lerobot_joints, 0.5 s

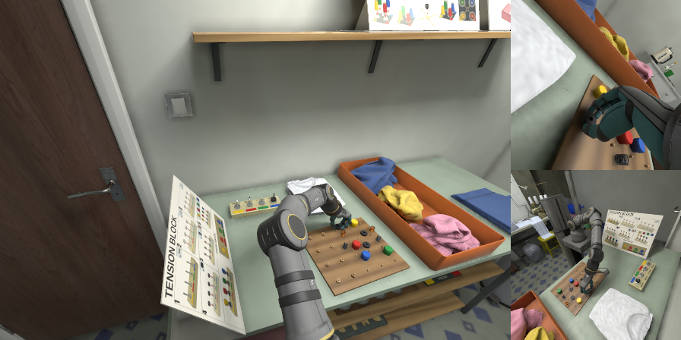R joints -6 64 -57 75 19 46 64, 496 -337 827, 0 0 -100, -14 -99 0, 18, tips 13 24 104, 20 55 105, 5 54 105. Torso joints 491. Base. Camera 26 134 1482, 80 -22 -56, -27 -96 0
{"j1.pos": -5.9, "j2.pos": 64.2, "j3.pos": -57.0, "j4.pos": 75.5, "j5.pos": 18.9, "j6.pos": 45.5, "j7.pos": 63.6, "grip.pos": 23, "thumb_x.pos": 12.8, "thumb_y.pos": 23.6, "thumb_z.pos": 103.8, "index_x.pos": 20.4, "index_y.pos": 54.8, "index_z.pos": 105.1, "middle_x.pos": 5.2, "middle_y.pos": 54.1, "middle_z.pos": 104.9, "t1.pos": 490.7, "forward.pos": 0.0, "left.pos": 0.0, "turn_left.pos": 0.0}

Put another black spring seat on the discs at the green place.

{"j1.pos": -9.1, "j2.pos": 50.5, "j3.pos": -56.4, "j4.pos": 80.2, "j5.pos": 14.6, "j6.pos": 42.7, "j7.pos": 48.0, "grip.pos": 5, "thumb_x.pos": 13.5, "thumb_y.pos": 32.2, "thumb_z.pos": 101.5, "index_x.pos": 19.7, "index_y.pos": 50.1, "index_z.pos": 104.0, "middle_x.pos": 5.1, "middle_y.pos": 49.6, "middle_z.pos": 103.3, "t1.pos": 490.7, "forward.pos": 0.0, "left.pos": 0.0, "turn_left.pos": 0.0}
